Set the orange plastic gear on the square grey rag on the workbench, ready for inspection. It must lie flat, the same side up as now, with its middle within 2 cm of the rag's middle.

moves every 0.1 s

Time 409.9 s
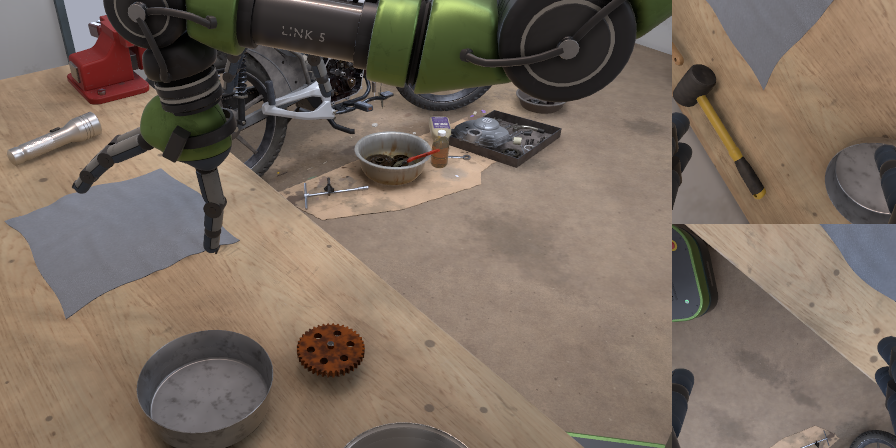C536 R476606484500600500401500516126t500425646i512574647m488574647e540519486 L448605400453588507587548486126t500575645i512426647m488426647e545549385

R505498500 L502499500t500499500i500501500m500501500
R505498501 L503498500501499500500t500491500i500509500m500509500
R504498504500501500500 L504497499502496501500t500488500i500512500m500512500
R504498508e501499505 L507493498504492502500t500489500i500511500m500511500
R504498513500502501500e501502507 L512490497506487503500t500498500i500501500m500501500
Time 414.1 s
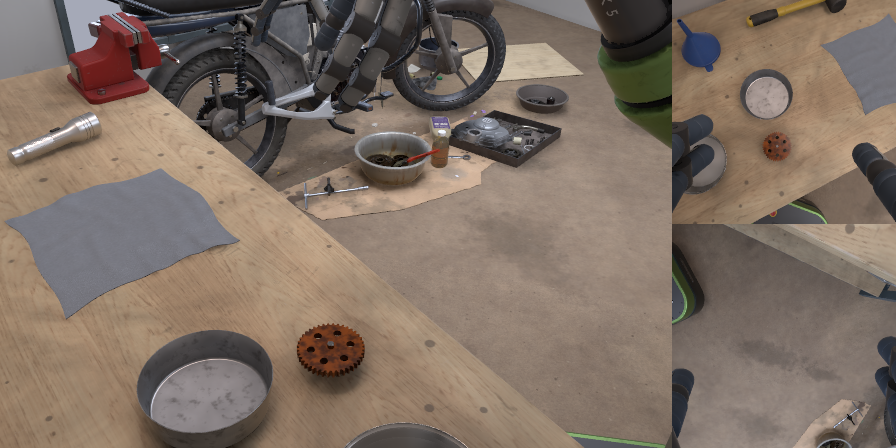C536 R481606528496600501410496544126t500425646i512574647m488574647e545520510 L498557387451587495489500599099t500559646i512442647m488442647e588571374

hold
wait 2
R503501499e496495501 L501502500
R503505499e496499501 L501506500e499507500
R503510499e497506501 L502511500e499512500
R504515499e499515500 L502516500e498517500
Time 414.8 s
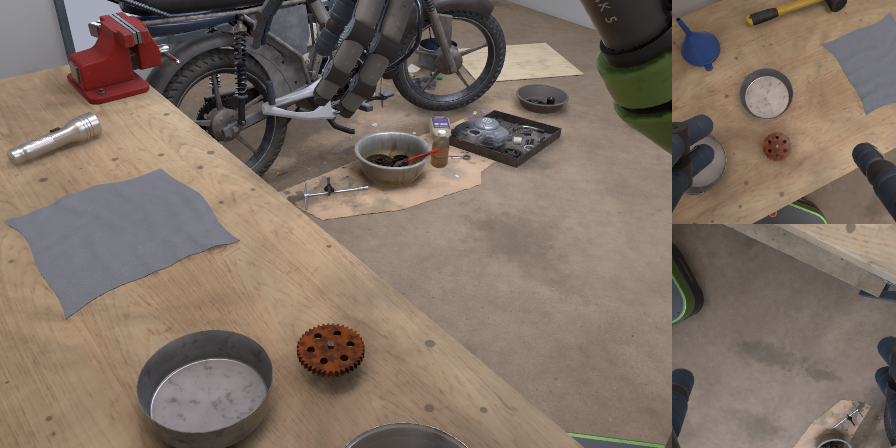C536 R480608528496600501410496544126t500425646i512574647m488574647e544520510 L498559387451587495489500599099t500559646i512442647m488442647e588573374

R504520499e498518500 L501521500e499522500
R504525499e497518501 L501527499e501525500
R503530499e497520501 L501531499e503527500
R503530499e498524500 L501531499e502529500
R503529499e499527500 L501530500e500529500
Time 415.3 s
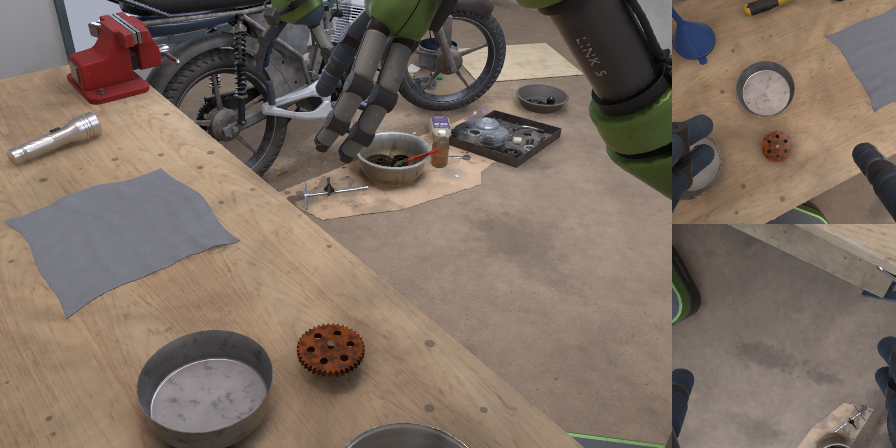C536 R481618528496600501410496544126t500425646i512574647m488574647e543528510 L498569387451587495489500599099t500559646i512442647m488442647e589583374

R502528499e500529500 L501530500e500529500
R503528499e500529500 L501529500e499529500
R503529499e500529500 L501530500e500529500
R503529499e500530500 L501529499e500529500
R503528499e500530500 L502530499e500529500
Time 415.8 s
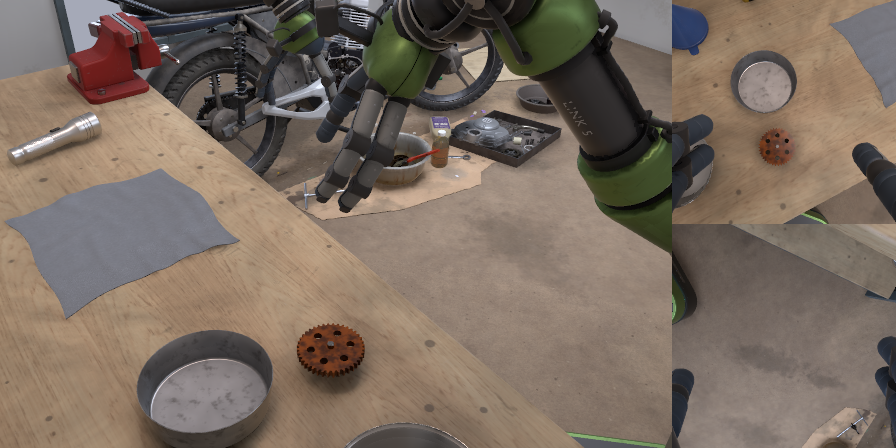C536 R481630528496600501410496544126t500425646i512574647m488574647e543540510 L498581387451587495489500599099t500559646i512442647m488442647e589595374

R503528499e500530500 L502529499e500529500
R503528499e500530500 L501529500e500529500
R503527499e500530500 L501528500e498529500
R502527499e500530500 L501528500e498529500
R502527499e500530500 L501528500e498529500
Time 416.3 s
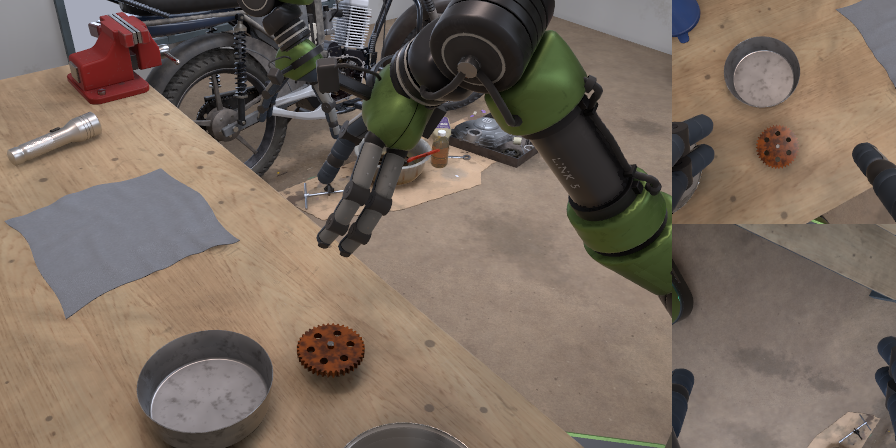C536 R481642528496600501410496544126t500425646i512574647m488574647e543553510 L498594387451587495489500599099t500559646i512442647m488442647e589607374

R502530499e500530500 L501530500e500529500
R503529499e500530500 L501530500e500529500
R503529499e500530500 L501530499e500529500
R503529500e500530500 L501530499e500529500
R503527500e500530500 L501529499e499529500
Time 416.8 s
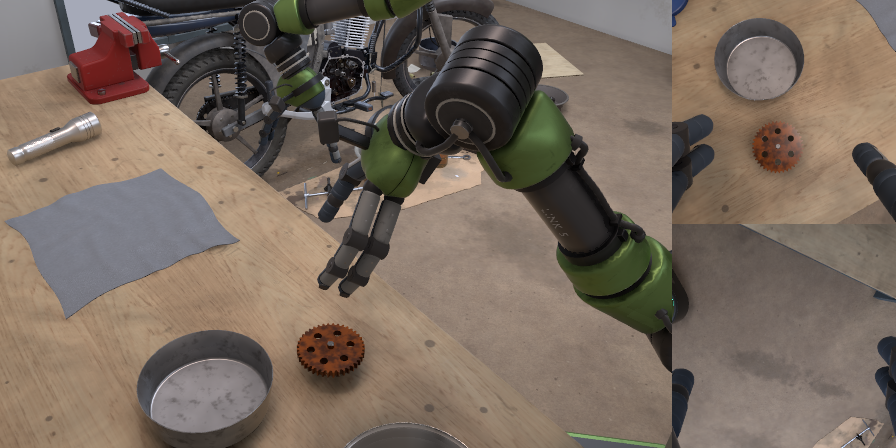C536 R481656528496600501410496544126t500425646i512574647m488574647e543565510 L498607387450587495489500599099t500559646i512442647m488442647e589620374

R503527499e500530500 L501528500e499529500
R502528499e500530499 L501528500e499529500
R502528499e500530499 L501528500e499529500
R502528499e500530500 L501529500e499529500
R503527499e500531500 L501528500e499529500
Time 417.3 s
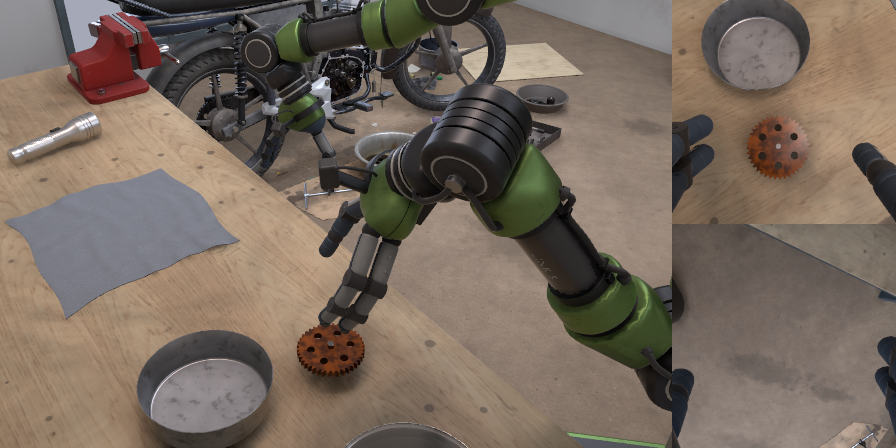C536 R481668528496600501410496544126t500425646i512574647m488574647e543577510 L498619387451587495489500599099t500559646i512442647m488442647e589632374

R503525499e501530500 L501526499e497528500
R503521499e502533499 L501522499e495527500
R502516499e502528499 L501517499e495522500
R503511499e501519499 L501512500e496515500
Re500509500 Le498508500
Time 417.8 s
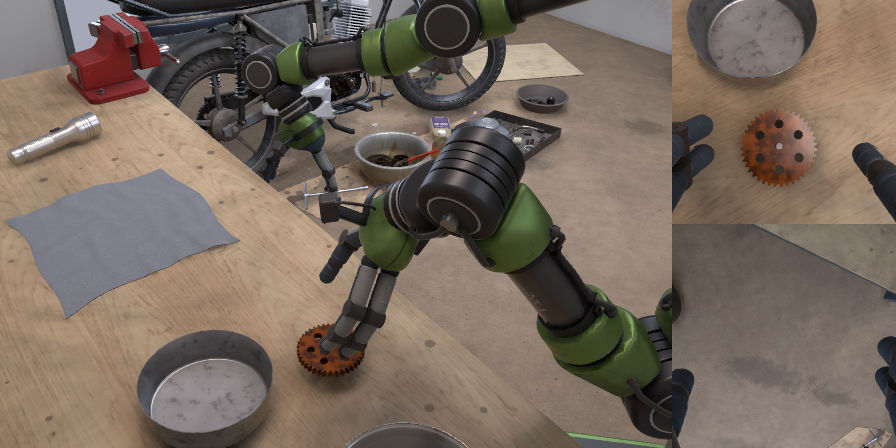C536 R480677528496600501410496544126t500425646i512574647m488574647e544589510 L498628387451587495489500599099t500559646i512442647m488442647e587642374

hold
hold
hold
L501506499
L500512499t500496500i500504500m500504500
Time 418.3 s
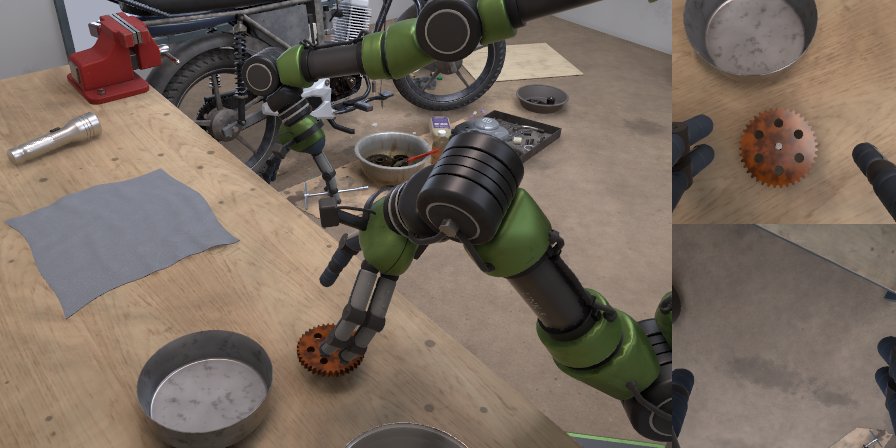C536 R481678528496600501410496544126t500425646i512574647m488574647e544590510 L498630387451587495489500599099t500559646i512442647m488442647e588643374

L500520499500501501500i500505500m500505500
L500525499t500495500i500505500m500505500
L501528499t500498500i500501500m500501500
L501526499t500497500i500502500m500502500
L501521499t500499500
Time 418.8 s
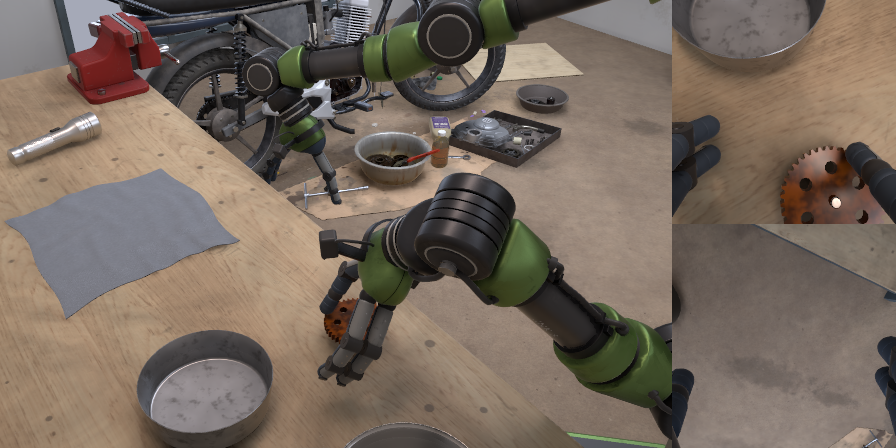C536 R481678528496600501410496544126t500425646i512574647m488574647e545592510 L498640386450586495490500600089t500553646i512447647m488447647e595644374

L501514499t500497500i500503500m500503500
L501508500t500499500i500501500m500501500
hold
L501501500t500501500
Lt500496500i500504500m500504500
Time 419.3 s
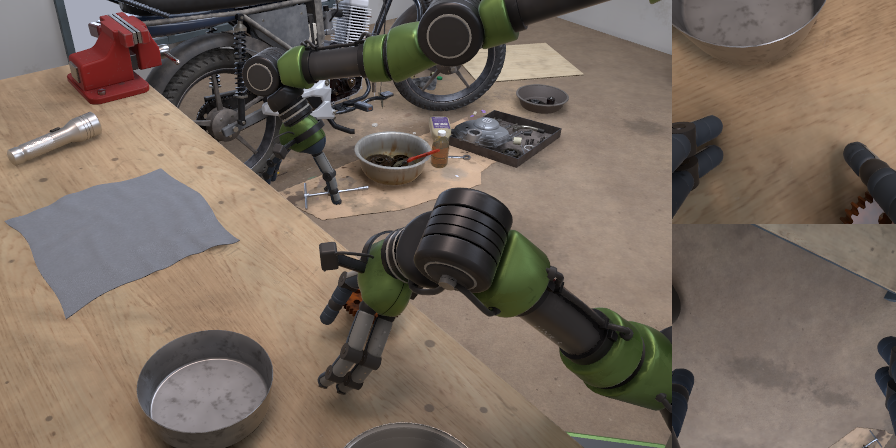C536 R481678528496600501410496544126t500425646i512574647m488574647e545592510 L498643386450586495490500600086t500552646i512449647m488449647e598644374

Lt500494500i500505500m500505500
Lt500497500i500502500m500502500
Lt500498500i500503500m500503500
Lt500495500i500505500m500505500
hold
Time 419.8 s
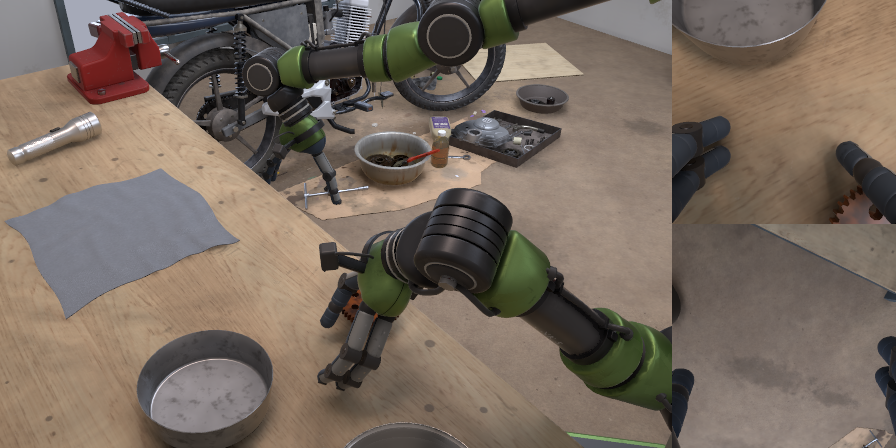C536 R481678528496600501410496544126t500425646i512574647m488574647e545592510 L498643386450586495490500600073t500545646i512455647m488455647e598644374

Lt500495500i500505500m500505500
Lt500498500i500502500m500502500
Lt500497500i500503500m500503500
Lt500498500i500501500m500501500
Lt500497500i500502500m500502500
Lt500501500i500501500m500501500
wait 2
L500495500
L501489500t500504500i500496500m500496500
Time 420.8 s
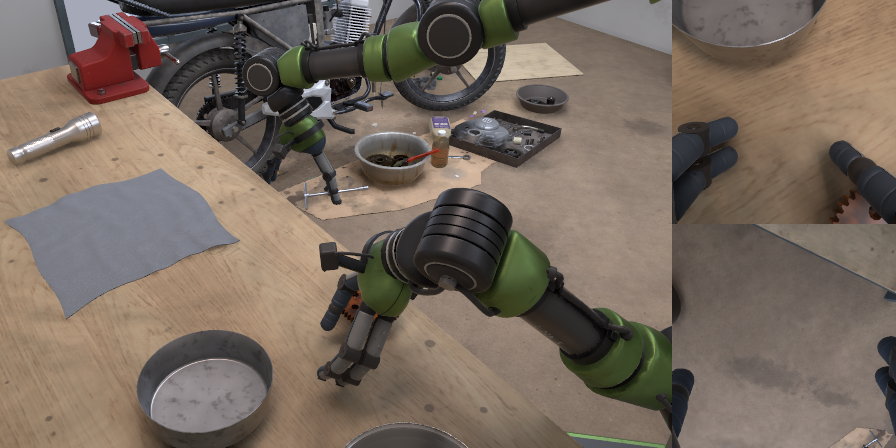C536 R481678528496600501410496544126t500425646i512574647m488574647e545592510 L498643386450586495490500600065t500542646i512459647m488459647e598644374

L502479503500503500500t500513500i500488500m500488500
L506472508500506500500t500517500i500483500m500483500
L511470516500510500500
L516474523500513500500
L520480529500514499500
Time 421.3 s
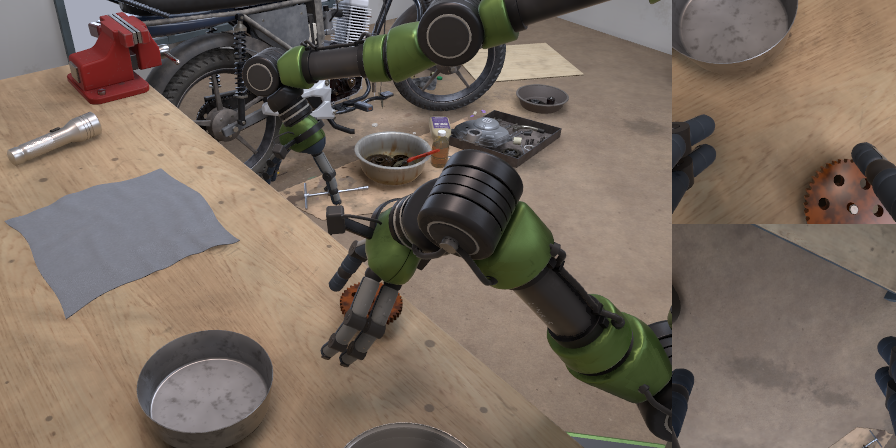C536 R481678528496600501410496544126t500425646i512574647m488574647e545592510 L500633391449586500500500600099t500559646i512443647m488443647e592643375

L523487532500514499500
L523493532501512499500
L521497528501509500500
L516500522
L511500515
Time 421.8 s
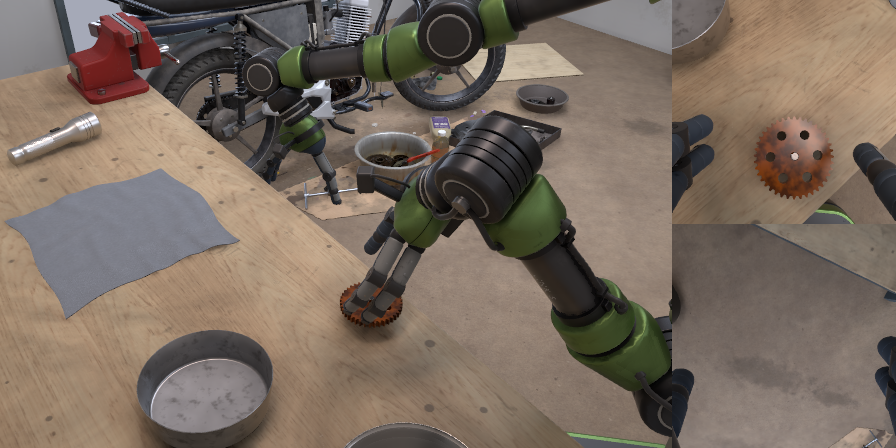C536 R481678528496600501410496544126t500425646i512574647m488574647e545592510 L508630402451587507514500599100t500559646i512442647m488442647e593644376

L506500508
L503500503
L502500501
hold
hold
hold
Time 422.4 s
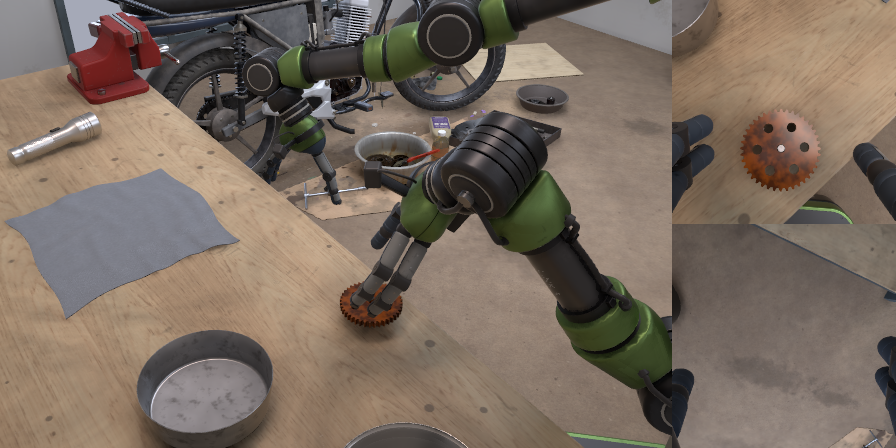C536 R481678528496600501410496544126t500425646i512574647m488574647e545592510 L510630405451587508515500599100t500559646i512442647m488442647e594644376

L501507500t500496500i500505500m500505500
L501516500500501500500
L501526501t500496500i500505500m500505500
L502531500t500499500i500501500m500501500
L501528500t500497500i500502500m500502500
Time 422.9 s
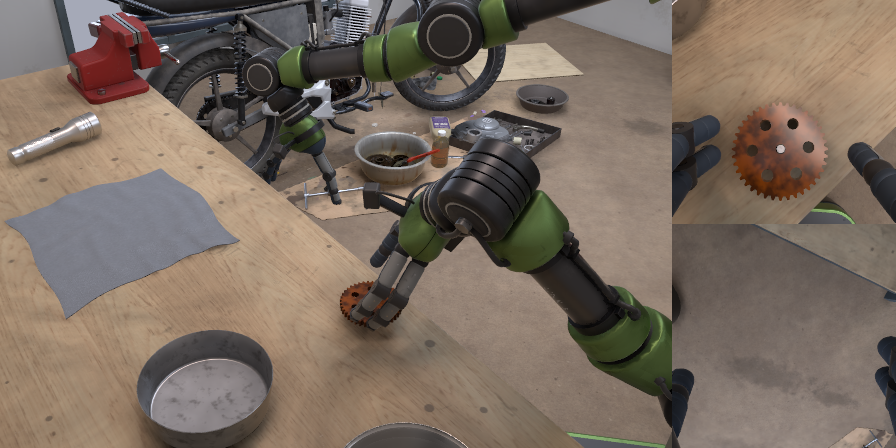C536 R481678528496600501410496544126t500425646i512574647m488574647e545592510 L510638406451587508516500599091t500555646i512447647m488447647e600644376

L501521500
L501512500t500497500i500503500m500503500
Lt500500499i500501500m500501500
Lt500499500
Lt500496500i500504500m500504500
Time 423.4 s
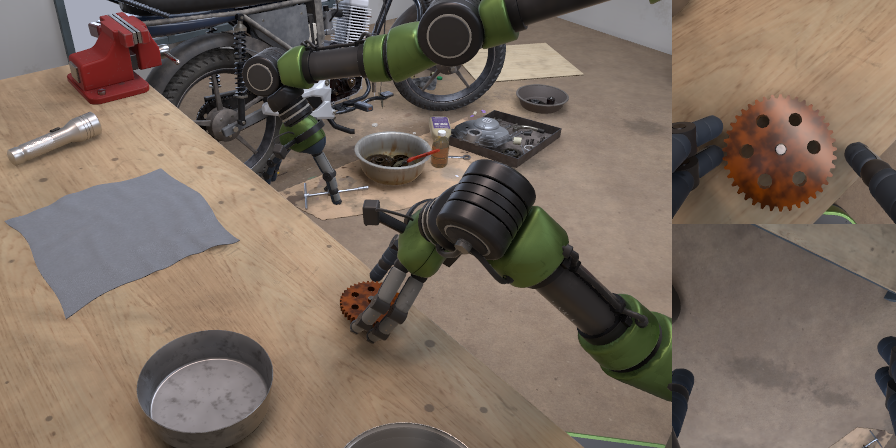C536 R481678528496600501410496544126t500425646i512574647m488574647e545592510 L510642406451587508516500599086t500552645i512449647m488449647e604645375

Lt500489500i500511500m500511500
Lt500496500i500503500m500503500
Lt500498500i500502500m500502500
Lt500498500i500501500m500501500
Lt500496500i500503500m500503500
hold
Li500503500m500503500
Lt500497500
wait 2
L499494501
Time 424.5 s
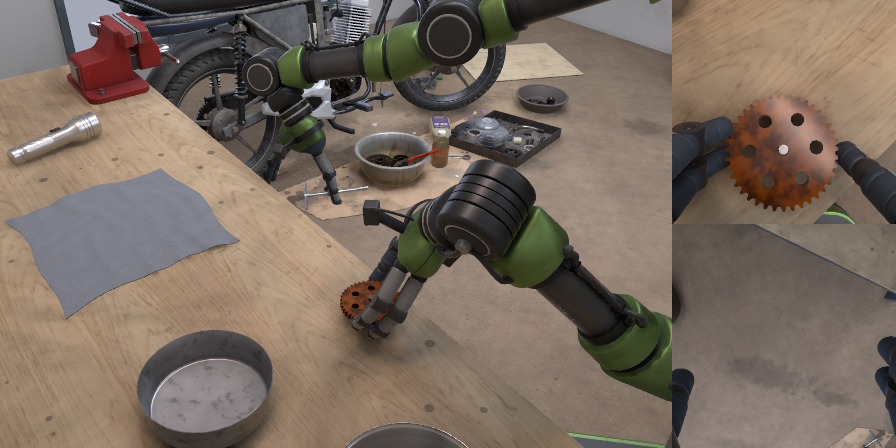C536 R481678528496600501410496544126t500425646i512574647m488574647e545592510 L510642406451587508516500599072t500545645i512456647m488456647e604645375

L495488504499499500500
L486479510499498500500
L475474517499497500500
L463477527500496500500
L453483535501496500500
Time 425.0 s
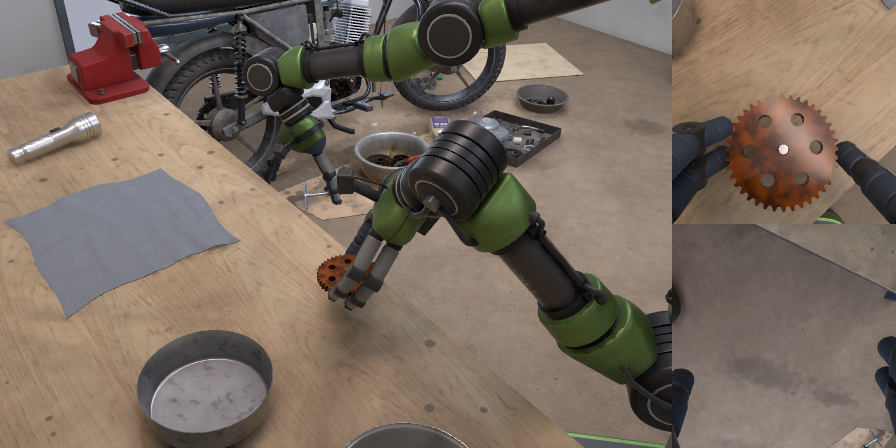C536 R481678528496600501410496544126t500425646i512574647m488574647e545592510 L501635412451587506513501599072t500545645i512456647m488456647e592643378

L447491541501496500500
L445497544500496501500
L444500544500497501500
L443502543
L441502540
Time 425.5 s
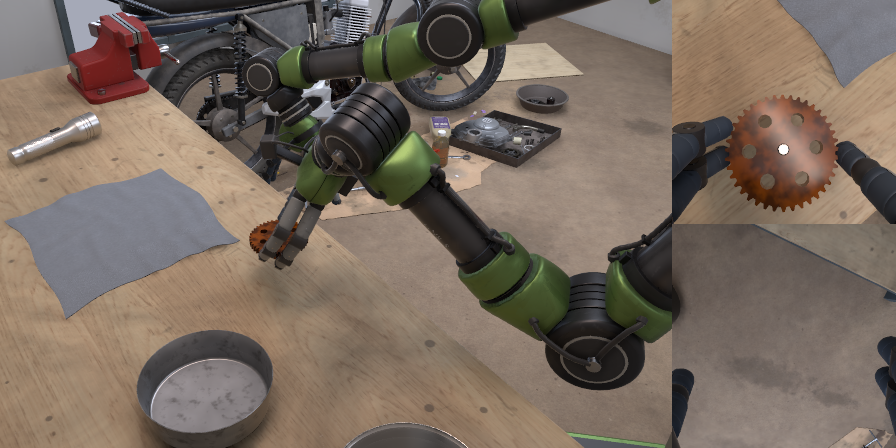C536 R481678528496600501410496544126t500425646i512574647m488574647e545592510 L477634430451587504508501600072t500545645i512456647m488456647e572637387

R503498499 L439501538
L436500533
L434498529501501501500
L433498526501502501500
L433498524501503501500
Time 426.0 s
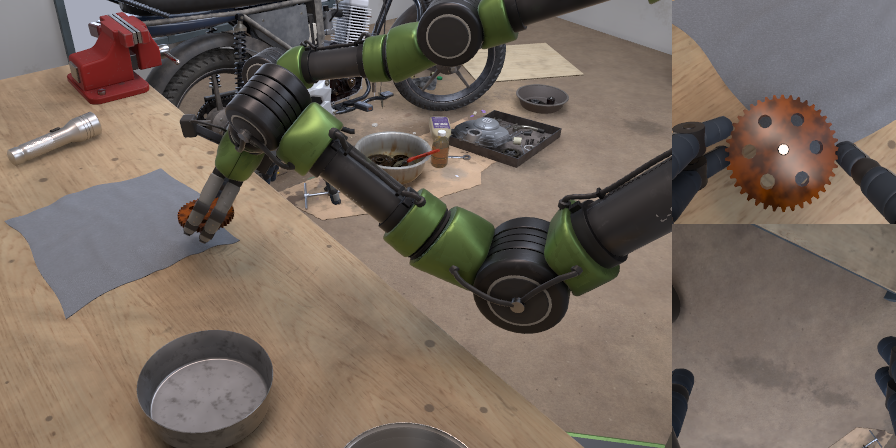C536 R481678528496600501410496544126t500425646i512574647m488574647e545592510 L451634444451587504509500600072t500545645i512456647m488456647e552624395

L433500523500504501500
L433501522500505501500
L437503521
L445504518501504501500
L459504512
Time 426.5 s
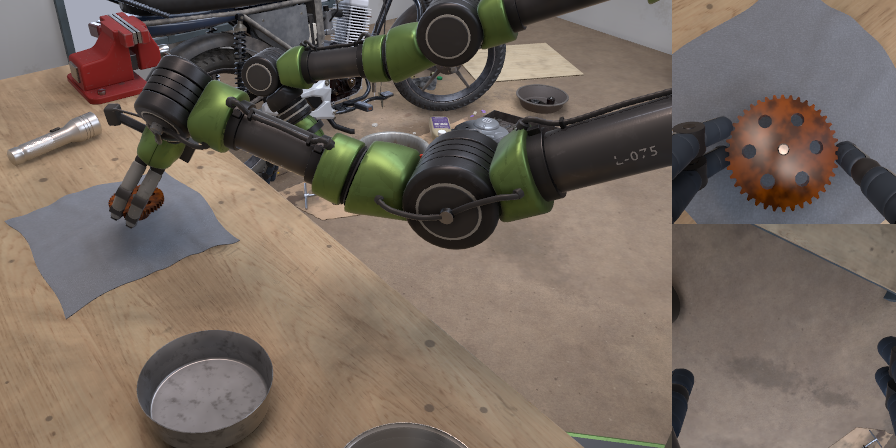C536 R480678528496600501410496544126t500425646i512574647m488574647e545592510 L424636453451587507515500599072t500545645i512456647m488456647e532599402

L473502506
L486501502
hold
hold
hold
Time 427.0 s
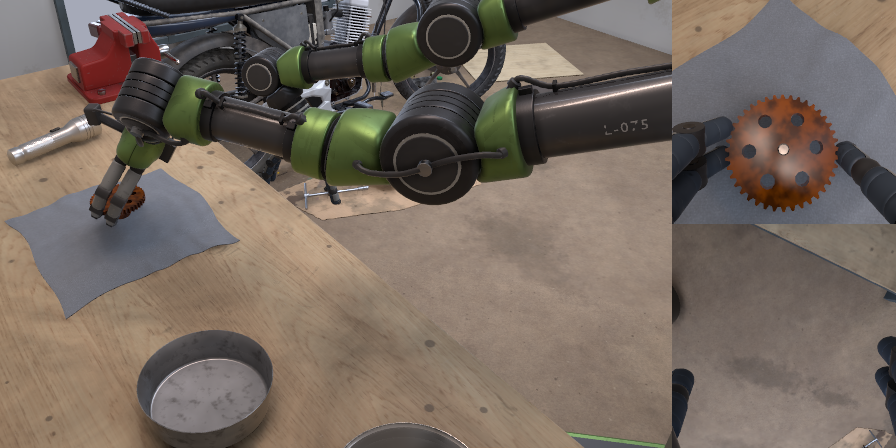C536 R480678528496600501410496544126t500425646i512574647m488574647e545592510 L419636455451587508516500599072t500545645i512456647m488456647e526586404

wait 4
L503498498
hold
hold
hold
L502503497
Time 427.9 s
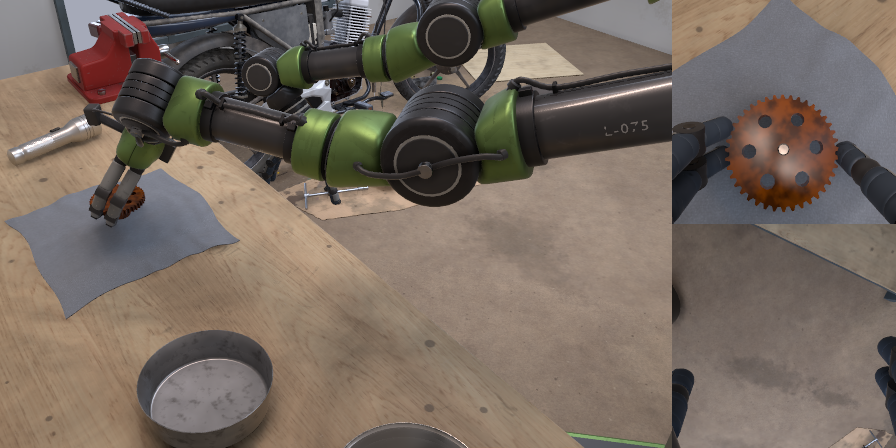C536 R480678528496600501410496544126t500425646i512574647m488574647e545592510 L419636454451587508516500599072t500545645i512456647m488456647e526587404

L501508497
L501512496
L501513497
L502511497
L502507498
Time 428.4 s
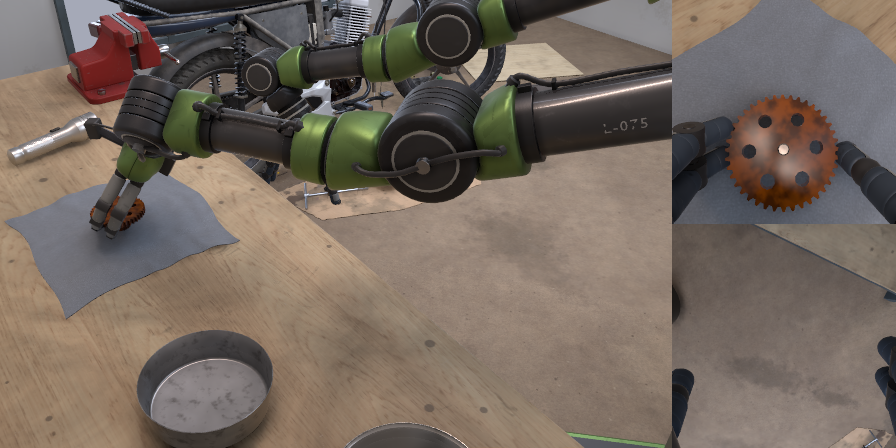C536 R480678528496600501410496544126t500425646i512574647m488574647e545592510 L418642454451587508516500599072t500545645i512456647m488456647e525585403

hold
L503500499
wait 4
Lt500499500i500501500m500501500
Lt500501500i500501500m500501500
Lt500502500i500498500m500498500
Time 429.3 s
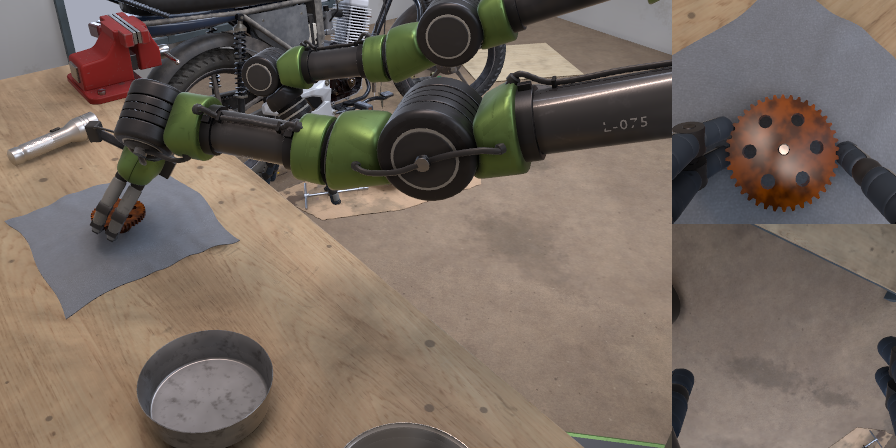C536 R480678528496600501410496544126t500425646i512574647m488574647e545592510 L418642454451587508516500599073t500546645i512456647m488456647e525585404

Lt500503500i500497500m500497500
Lt500504500i500495500m500495500
Lm500497500
L503499498i500498500m500498500
hold
L503496498t500508500i500492500m500492500
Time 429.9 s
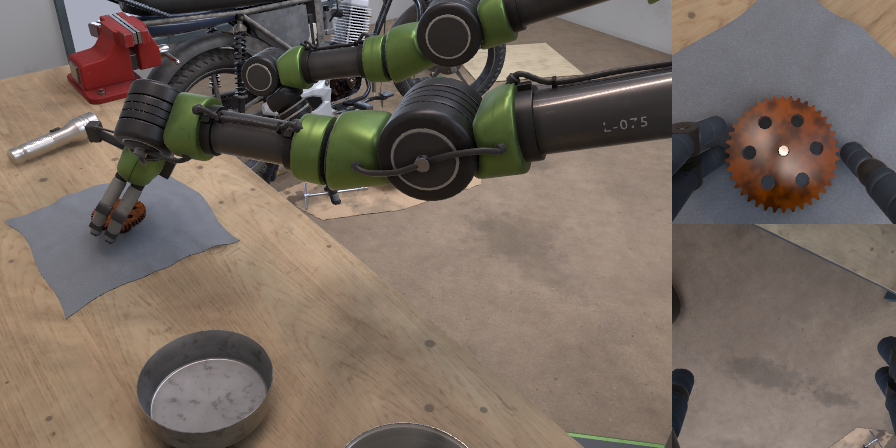C536 R480678528496600501410496544126t500425646i512574647m488574647e545592510 L418642454451587508516500599081t500550645i512451647m488452647e525585403

L503490499t500509500i500491500m500490500
L504479499m500492500
L505467498
L508458497
L511453495t500501500i500499500
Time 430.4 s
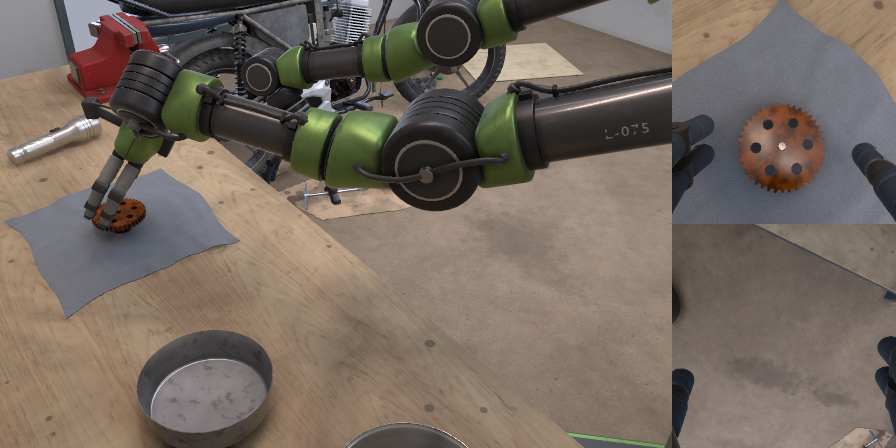C536 R480678528496600501410496544126t500425646i512574647m488574647e545592510 L419632453451587508516500599099t500558645i512443647m488442647e526588403

L512458495
L511466495499500500500
L509479496
hold
L504495498
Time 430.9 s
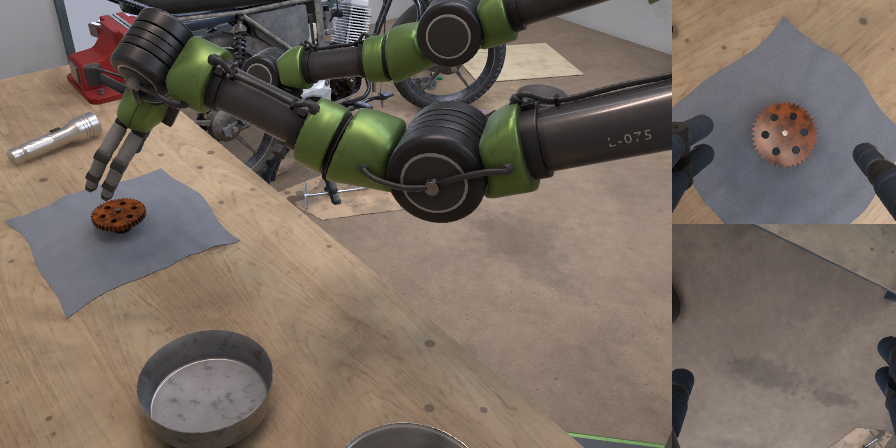C536 R481678528496600501410496544126t500425646i512574647m488574647e545592510 L423621452451587507516501599100t500559646i512442647m488442647e528591403

hold
hold
hold
hold
hold
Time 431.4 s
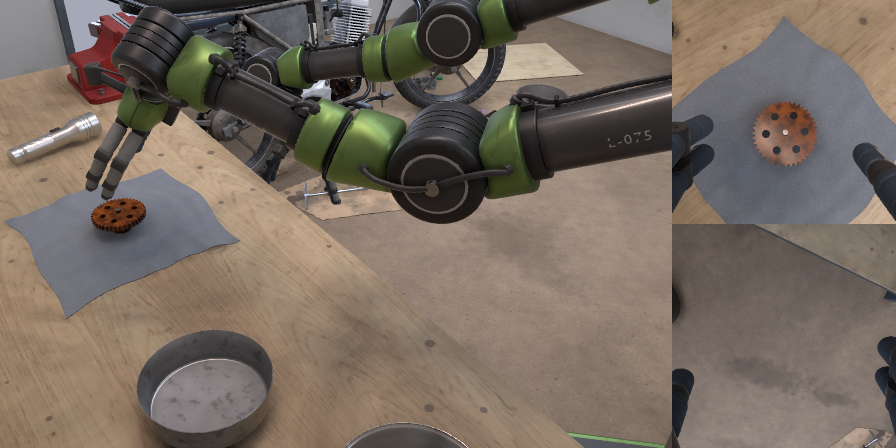C536 R480678528496600501410496544126t500425646i512574647m488574647e545592510 L423621452451587507516501599100t500559646i512442647m488442647e528591403

hold
hold
hold
hold
hold
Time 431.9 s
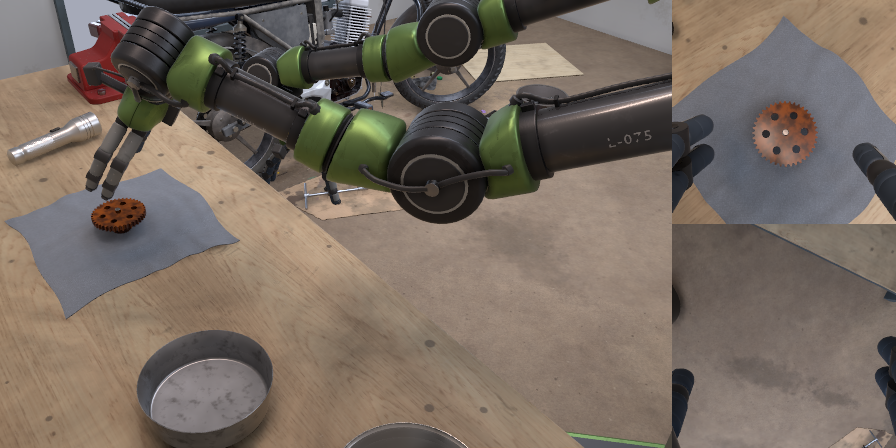C536 R480678528496600501410496544126t500425646i512574647m488574647e545592510 L423621452451587507516501599100t500559646i512442647m488442647e528591403

done
